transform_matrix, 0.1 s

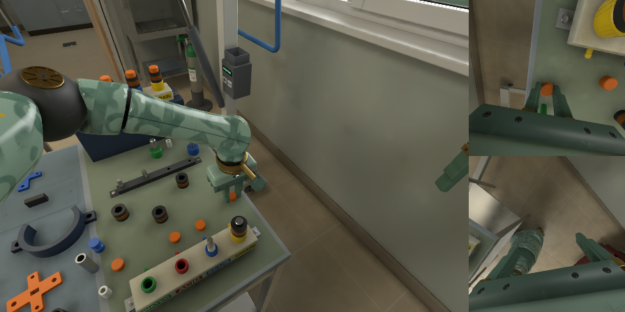R 405 -369 1079, 0 0 -100, -1 -100 0, 110. L 502 43 865, 0 0 -100, -55 84 0, 24. Base. Head 5 45. Camera 152 7 1364, 70 6 -71, 9 -100 0
right matrix: 1.000 -0.006 -0.003 0.405 -0.006 -1.000 -0.001 -0.369 -0.003 0.001 -1.000 1.079; gripper: 0.110
left matrix: -0.838 -0.546 0.002 0.502 -0.546 0.838 -0.001 0.043 -0.001 -0.002 -1.000 0.865; gripper: 0.024
base: 0.000 0.000 0.000
head: 0.086 0.785

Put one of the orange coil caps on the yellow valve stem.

right matrix: 1.000 -0.006 -0.002 0.405 -0.006 -1.000 -0.001 -0.369 -0.002 0.001 -1.000 1.079
left matrix: -0.838 -0.546 0.003 0.500 -0.546 0.838 -0.002 0.043 -0.002 -0.003 -1.000 0.889; gripper: 0.013
